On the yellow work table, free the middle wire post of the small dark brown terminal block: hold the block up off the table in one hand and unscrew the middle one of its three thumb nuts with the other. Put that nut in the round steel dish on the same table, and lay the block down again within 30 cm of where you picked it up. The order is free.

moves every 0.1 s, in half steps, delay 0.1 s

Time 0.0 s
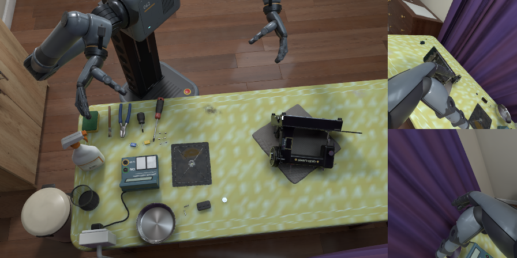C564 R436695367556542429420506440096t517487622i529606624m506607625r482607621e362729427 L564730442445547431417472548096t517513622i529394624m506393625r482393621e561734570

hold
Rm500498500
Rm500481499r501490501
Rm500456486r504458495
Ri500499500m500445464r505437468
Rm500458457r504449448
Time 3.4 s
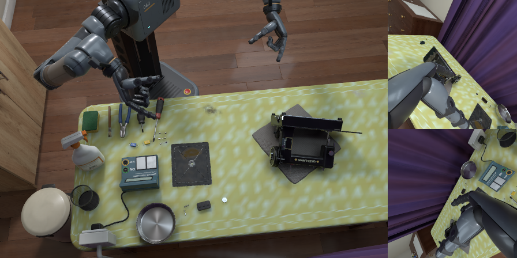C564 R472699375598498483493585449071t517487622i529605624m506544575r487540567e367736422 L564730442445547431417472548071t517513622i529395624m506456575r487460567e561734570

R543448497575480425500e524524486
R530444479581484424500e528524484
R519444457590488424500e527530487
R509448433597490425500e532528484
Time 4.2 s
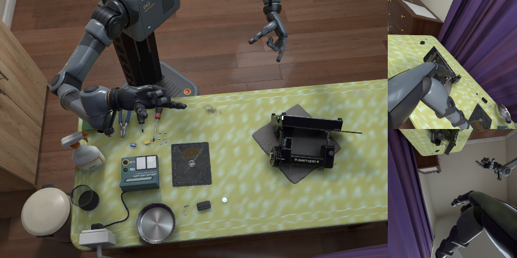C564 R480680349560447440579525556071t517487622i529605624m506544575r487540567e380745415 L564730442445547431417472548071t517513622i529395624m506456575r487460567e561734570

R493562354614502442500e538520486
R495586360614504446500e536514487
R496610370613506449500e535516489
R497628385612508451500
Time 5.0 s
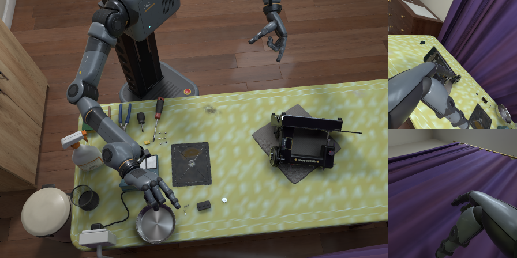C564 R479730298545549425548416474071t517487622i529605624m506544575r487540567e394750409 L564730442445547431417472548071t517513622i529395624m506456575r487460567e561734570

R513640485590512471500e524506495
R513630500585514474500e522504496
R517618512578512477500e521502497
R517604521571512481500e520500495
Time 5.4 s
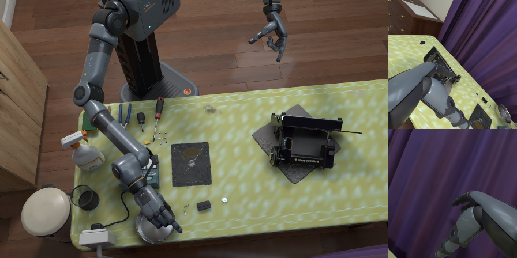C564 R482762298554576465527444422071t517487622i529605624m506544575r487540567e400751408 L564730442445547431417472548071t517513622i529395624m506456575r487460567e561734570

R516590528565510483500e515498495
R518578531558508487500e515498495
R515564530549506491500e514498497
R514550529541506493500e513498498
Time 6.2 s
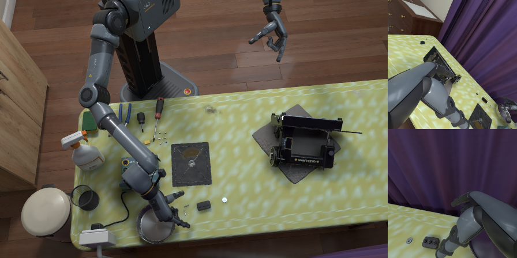C564 R489789311566574514512508401071t517487622i529605624m506544575r487540567e406751406 L564730442445547431417472548071t517513622i529395624m506456575r487460567e561734569

R502504504
hold
hold
R501500502t500502501i499494502
R504504503t500507502i499487502
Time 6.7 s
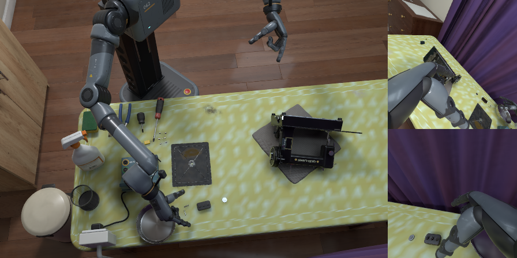C564 R489790312566573516512511401071t517487622i529605624m506544575r487540567e406751406 L564730442445547431417472548071t517513622i529395624m506456575r487460567e561734569

R509510505t500511502i499484501
R512514505t500511501
R515520508t500512500i499491499
R519526511t500510500i500496500
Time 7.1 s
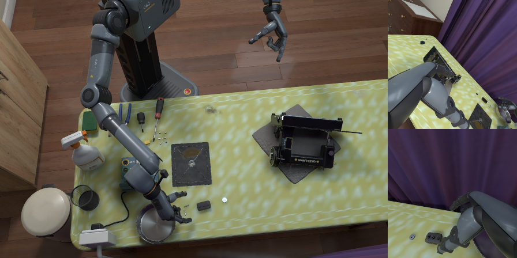C564 R491792313566573516512511401052t517498624i527589625m506544575r487540567e407752406 L564730442445547431417472548071t517513622i529395624m506456575r487460567e561734569

R522528514t500510500i500495500
R525530514t500503500i500494500
R527532514t501513499i499483498m500500498r500500498
R524532513t500501500i500499500m500500501r500500499
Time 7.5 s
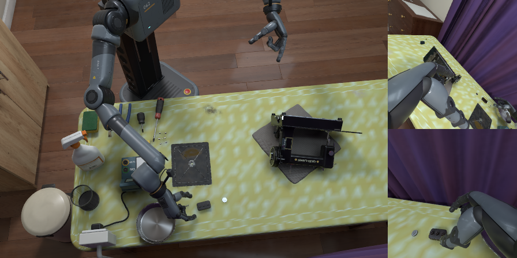C564 R496798316566573516512511401038t517509624i527582625m506544575r487540567e409755407 L564730442445547431417472548071t517513622i529395624m506456575r487460567e561734570

R525530514t499501500m500500501r500500501
R524530513t499497500m500500501r500500501
R521530510
R519528506
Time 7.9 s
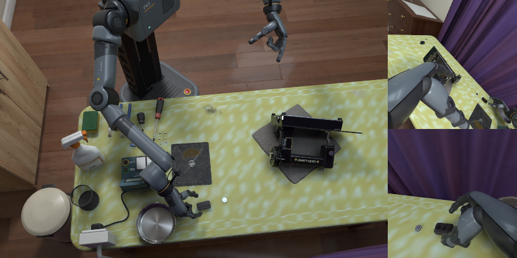C564 R501805319566573516512511401034t517512624i527580625m506544575r487540567e413759409 L564730442445547431417472548071t517513622i529395624m506456575r487460567e561734570

R515524504
R510520502
R505514502
R503508501
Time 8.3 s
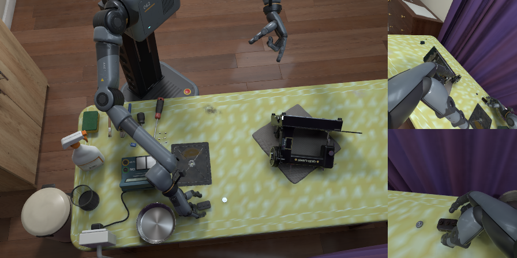C564 R505811320566573516512511401035t517511624i527581625m506544575r487540567e417761409 L564730442445547431417472548071t517513622i529395624m506456575r487460567e561734570

hold
R501500502
hold
R500500500
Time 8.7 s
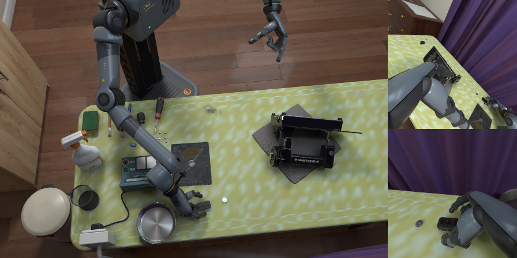C564 R505812320566573516512510401035t517511624i527581625m506544575r487540567e418761410 L564730442445547431417472548071t517513622i529395624m506456575r487460567e561734570

hold
R500504500
R500506500500502500500
R500508500
R500508500
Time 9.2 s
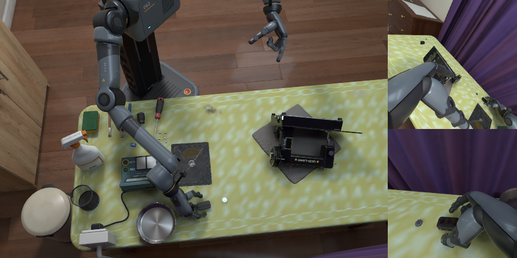C564 R505812320566573516512511401035t517511624i527581625m506544575r487540567e418761410 L564730442445547431417472548071t517513622i529395624m506456575r487460567e561734569

R500508500
R500506500
R500506500
R500500500
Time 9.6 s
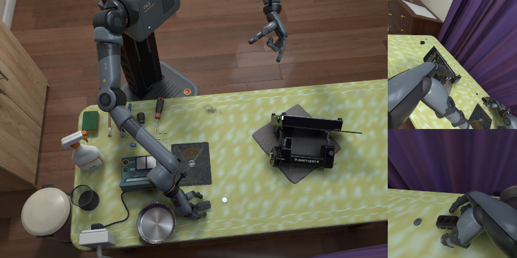C564 R505814320566573515511511401035t517511624i527581625m506544575r487540567e419762410 L564730442445547431417472548071t517513622i529395624m506456575r487460567e561734569

hold
hold
hold
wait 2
Rt500506500i500496500 Lt500496501i499509501
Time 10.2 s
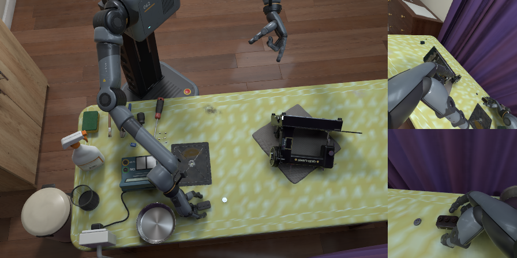C564 R505814320566573515511511401035t517511624i527581625m506544575r487540567e419762410 L564730442445547431417472548071t517513622i529395624m506456575r487460567e561734570

Rt500507500i500495500 Lt500491502i499510502
Ri500495500 Lt500489501i499508501
Rt499504500i499495500 Li500506500
Rt499504500i499495500 Lt500495500
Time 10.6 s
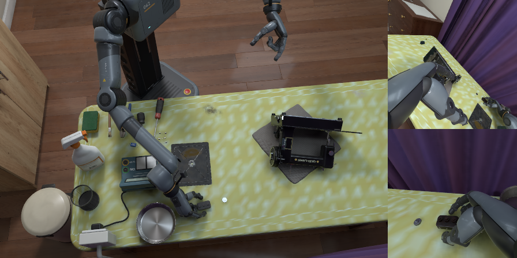C564 R505814320566573515511511401027t518516624i526576625m506544575r487540567e419762410 L564730442445547431417472548056t517503624i528405625m506456575r487460567e561734570

Ri499495500 Lt500496500i500504500
Rt499504500i499495500 Lt500498500i500501500
Rt499505500i499495500
Rt499505500i499495500
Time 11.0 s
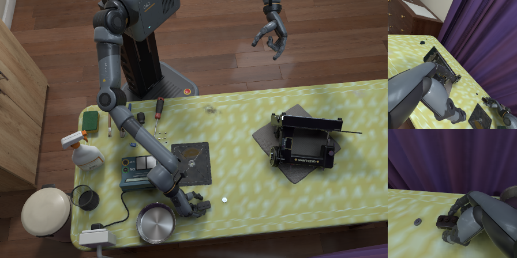C564 R505814320566573515511511401022t517519624i526570625m506544575r487540567e419762410 L564730442445547431417472548050t517499623i528409625m506456575r487460567e561734570

Rt499506500i499495500
Rt499506500i499495500
Rt499507499i499494500
Rt500509498i500493498
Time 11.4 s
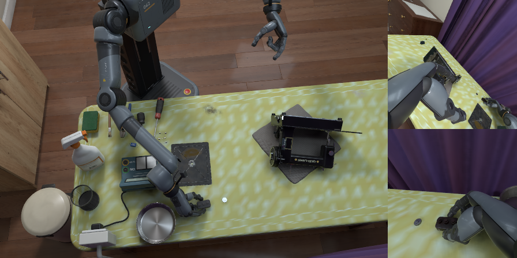C564 R505814320566573516511511401016t518522625i525565625m506544575r487540567e419762410 L564730442445547431417472548050t517499623i528409625m506456575r487460567e561734570

Rt501518495i499484494m500500497r500500497
Rt502527491i498476489
Rt502528491i498476489m500500497r500500497
R500498500t503529491i498475489m500500497r500500497 L499504498
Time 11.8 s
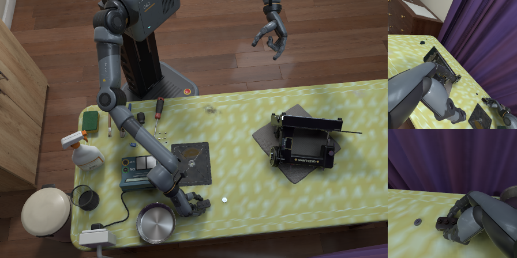C564 R505814320566573516511511401013t516524624i525563625m506544572r487540564e419762410 L564730442445547431417472548050t517499623i528409625m506456575r487460567e561734570

R501490502m500500497r500500497 L496512497501498497500
R503476505m500500497r500500497 L492526497504496494500
R505450515t506523494i498479492m500500497r500500497 L487546497508492489500
R511440530500504500500t507515497i499487496m500500497 L480566496511488486500
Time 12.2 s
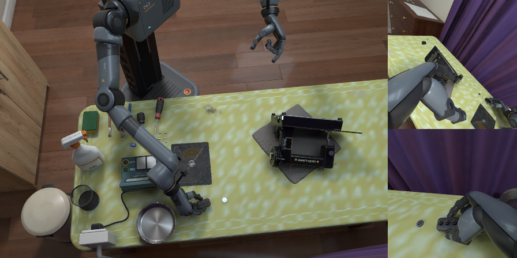C564 R506808322566573515511511401013t513524623i525563625m506544568r487540560e415761410 L562736442449552431414474544050t517499623i528409625m506456575r487460567e561734570

R522456558502512499500t507514497i499488496m500500497r500501497 L475580495512486483500
R534480583502520499500t506517496i499485494m500500497 L474590493514484482500
R539494592500524500500t504520495i498481493m500500497 L476594492514484480500
R541500596500526500500t504522494i498479492m500501498r500501499 L476590492513484480500
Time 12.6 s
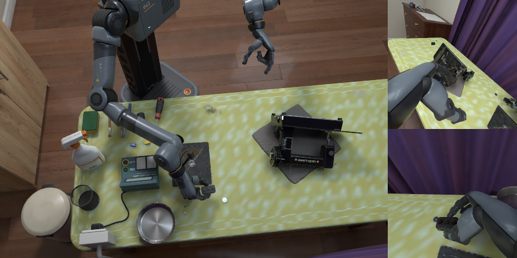C564 R512802337568574505497510401014t516524624i525564625m506544564r487541557e408768415 L557756440465564432407483532050t517499623i528409625m506456575r487460567e561735568

R539502597502526499500t504525493i498476491e510548538 L477580494512486483500
R538502595502526499500t505527492i498474489r500501499e520542535 L482566495511488486500
R541504596502526499500e528542535 L487546495508492489500
R541504596500526500500e538540537 L492528497505494493500
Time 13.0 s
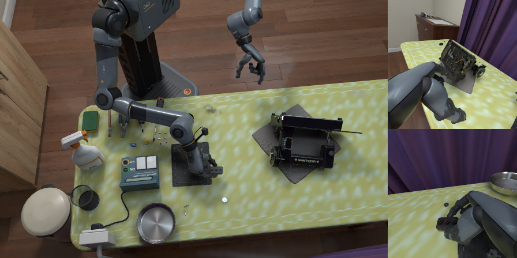C564 R519801355568573493479511403013t515525623i525564625m506545563r486542556e410776421 L554770439477572434403491524050t517499623i528409625m506456575r487460567e561738564

R541508596500526500500t507527491e545536538
R536518587500524500500e545530536 L498502501
R527540563500514500500e530524530
R517554539503506501500e516516523
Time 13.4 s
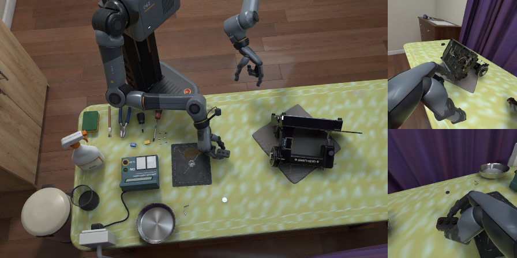C564 R526804374566573480461510408013t516525623i525564625m506545563r486543556e419784429 L553772439480573435403493522050t517499623i528409625m506456575r487460567e561740562

R510546520t506522494i498478491
R504528507500500500500t506514497i499485495r500501500
Rt506512498i499487496
R499502503
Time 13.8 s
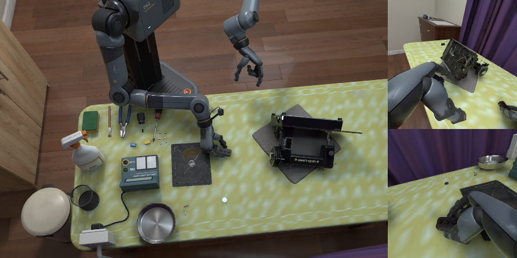C564 R528812377565573480459511409014t517524624i525564625m506545563r486543556e421787433 L553772439480573435403493522050t517499623i528409625m506456575r487460567e561740562

Rt503514497
R500500500
R500502500
R500504500
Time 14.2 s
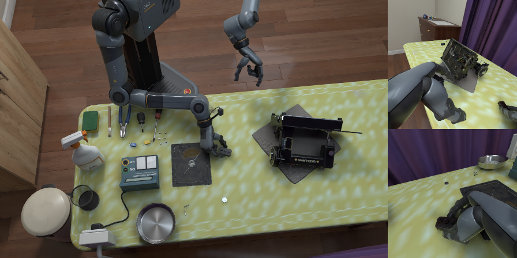C564 R528812377565573480460511409015t518523624i525564625m506545563r486543556e421787433 L553772439480573435403493522050t517499623i528409625m506456575r487460567e561740562

R500508500
R500512500
R500500500t502517496i498484494
Rt502518496i499483494
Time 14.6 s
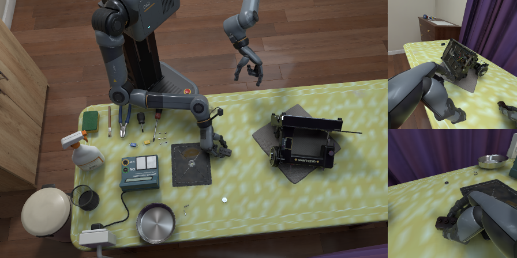C564 R528813377565573479460511409015t519523624i525564625m506545563r486543556e421787433 L553772439480573435403493522050t517499623i528409625m506456575r487460567e561740562

hold
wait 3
Rt502515497i499487496
Rt501506499i500495499
Rt500499500i500501500
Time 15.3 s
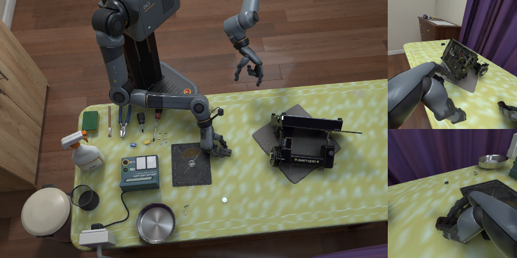C564 R528813377565573480460511409016t518523624i525565625m506545563r486543556e421787433 L553772439480573435403493522050t517499623i528409625m506456575r487460567e561740562

Rt500499500i500501500
Rt500498500i500501500
Rt500498500i500502500
Rt500495500i501506500m500500501r500499501
Rt500492499i501510499m500499505r500499505
Rt499492499i501507499m500498507r500499505
Rt499497500i500504500m500499508r500499505
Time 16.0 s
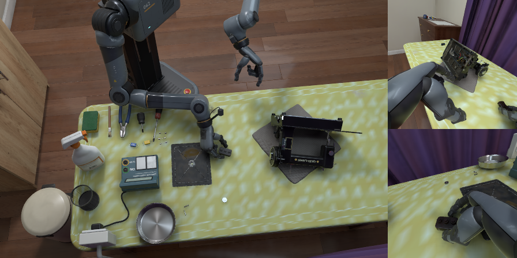C564 R528813377565573480460511409024t518518624i526571625m506545565r486542558e421787433 L553772439480573435403493522050t517499623i528409625m506456575r487460567e561740562

R498498501t499502500m500500506r500500504
R494490501t500504500r500499503
R486480503t500503500m500500502r500499504
R472458507498496501500r500498504
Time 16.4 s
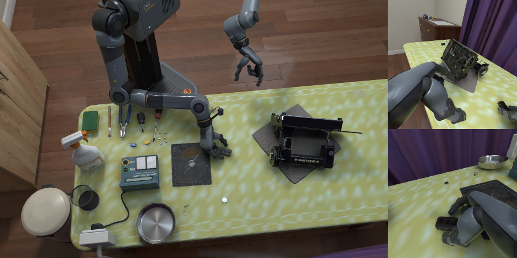C564 R527811378565573480460511409027t517516623i526575625m506544574r487541564e420787433 L553772439480573435403493522050t517499623i528409625m506456575r487460567e561740562

R460438509495492503500m500500501r500499503
R456434502485480510500r500500501e446480477 L496504491
R461440493476468519500e438466464 L490512480
R468450485470462521500e439460463 L481524458
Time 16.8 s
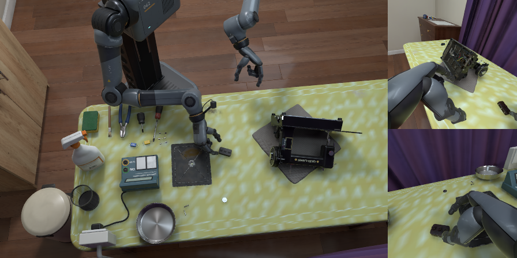C564 R519800379564574481467504406026t517517624i526575625m506544575r487540567e412785431 L553773438480573435403493522050t517499623i528409625m506456575r487460567e561740561

R476460483470460521500e441456467 L476534438
R478466482470460521500e442452468 L469542424
R478466482472460520500e443446470 L466546418
R476466483472460520500e444440472 L463548416
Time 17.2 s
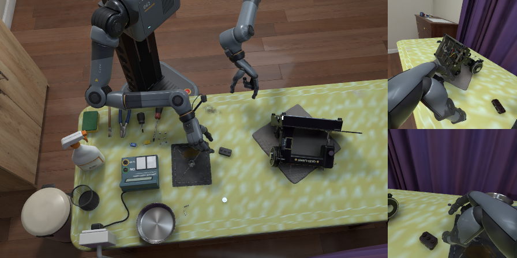C564 R513791375557580481497479402026t517517624i526575625m506544575r487540567e399775423 L548780426480573435403492522050t517499623i528409625m506456575r487460567e559745548

R476464483469460520500 L463548416
R478464482469460520500 L465550415
R479464484472460520500 L466554418
R477466485472460520500 L471556427e456510428
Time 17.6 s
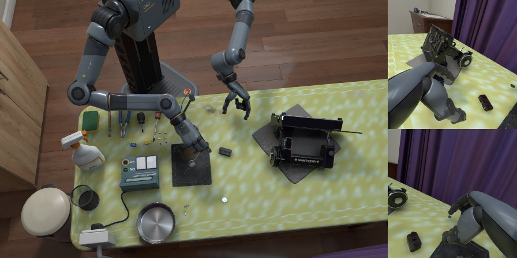C564 R508784371550584479531460414026t517517624i526575625m506544575r487540567e387761418 L540791407480573435403492522050t517499623i528409625m506456575r487460567e551751529

R477466485472460520500 L478554437e463486434
R479468484473464518500 L488542457e473474446
R481470485475468517500 L494526474e483476466
R487480491482476513500 L497512490e492488484
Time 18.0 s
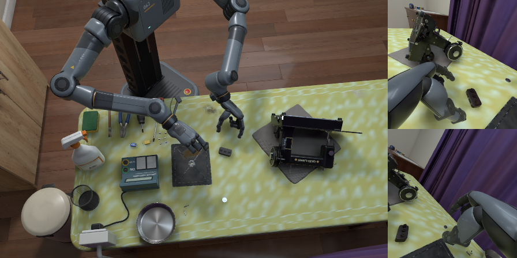C564 R502777367544586474560451437026t517517624i526575625m506544575r487540567e379743415 L535802393480573435403493522050t517499623i528409625m506456575r487460567e543749514

R493486495490484507500
R496492497495492503500 L503500501
hold
hold
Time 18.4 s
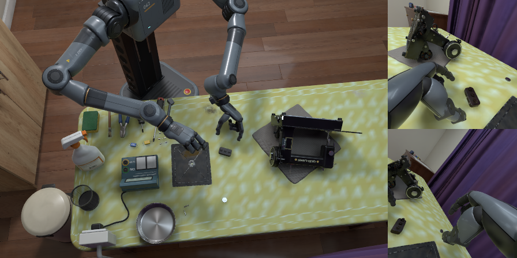C564 R500774365541586471571450451026t517517624i526575625m506544575r487540567e377734414 L535804392480573435403493522050t517499623i528409625m506456575r487460567e542748512

hold
L498500492
L497504481
L494508465501500502500e473484464
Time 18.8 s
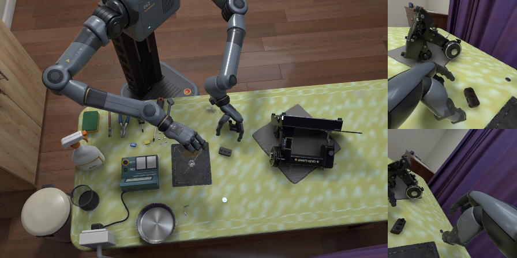C564 R500774365541586471571450451026t517517624i526575625m506544575r487540567e377734414 L534804390480573435403493522050t517499623i528409625m506456575r487460567e541748512

L492512453e458474447
L491520451e447482446
L491530460e442498455
L494528474e455504471
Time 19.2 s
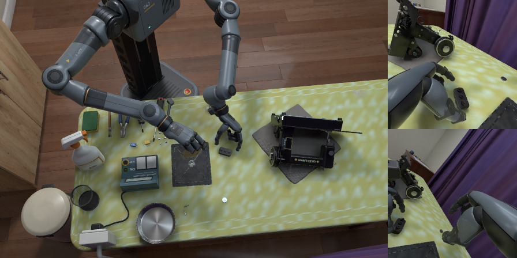C564 R500774365541586471571450451026t517517624i526575625m506544575r487540567e377734414 L533808380479573435403492522050t517499623i528409625m506456575r487460567e532744502

L496520488e471502483
hold
L500502500
hold
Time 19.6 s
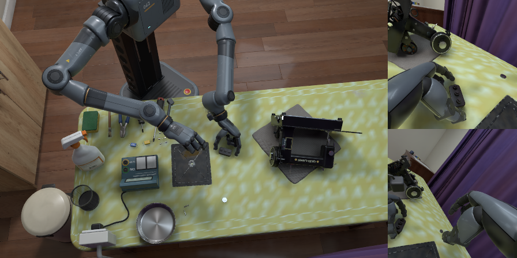C564 R500774365541586472571450451026t517517624i526575625m506544575r487540567e377734414 L532812378479573435403492522050t517499623i528409625m506456575r487460567e525745497

L500500500
hold
L500502500
L500506500498498501500
L500508500
L500508500
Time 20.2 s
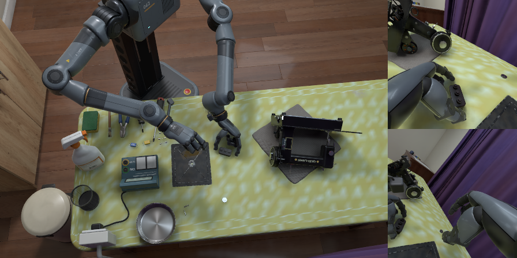C564 R500774365542586472571450451026t517517624i526575625m506544575r487540567e377734414 L532812378480573435403492521050t517499623i528409625m506456575r487460567e525745497

L500508500
L500500500
Li500499500
hold
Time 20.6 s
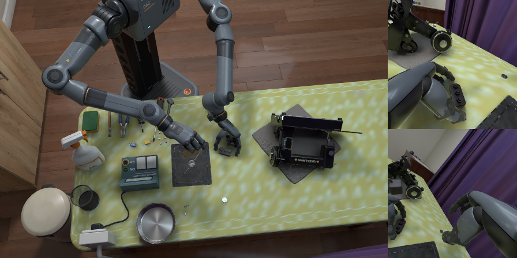C564 R500773365542586471571450451026t517517624i526575625m506544575r487540567e377734414 L532813378480573434403492521050t517499623i528409625m506456575r487460567e524745497

hold
hold
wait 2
L501504502501500497500
L501508502
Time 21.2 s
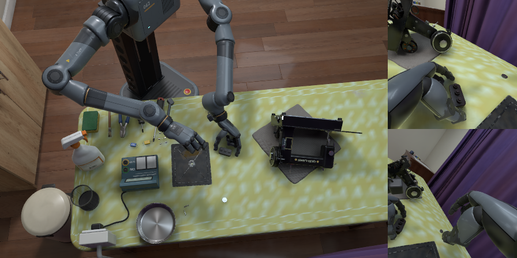C564 R500774365541586472571450451026t517517624i526575625m506544575r487540567e377734414 L532813378480573434403492521050t517499623i528408625m506456575r487460567e524745497

L500500500500500500500i500501500
Lt498500500
Lt498500500
hold
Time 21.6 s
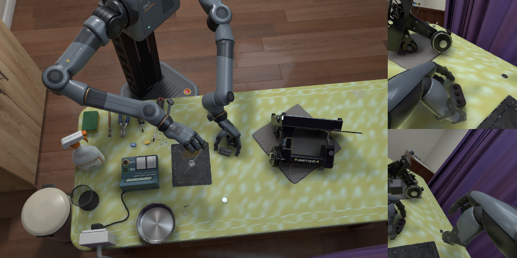C564 R500774365541586471571450451026t517517624i526575625m506544575r487540567e377734414 L532813378480573435403492521051t518499623i528409625m506456575r487460567e524745497

hold
hold
L498500505
L498500510
L500500509
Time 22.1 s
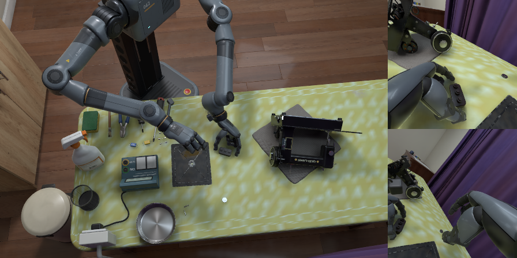C564 R500774365542586472571450451026t517517624i526575625m506544575r487540567e377734414 L532813378480573435403492521050t517499623i528409625m506456575r487460567e525745497

L500500504502502499500
hold
hold
Rt500503500i500497500 Lt499496500i500504500
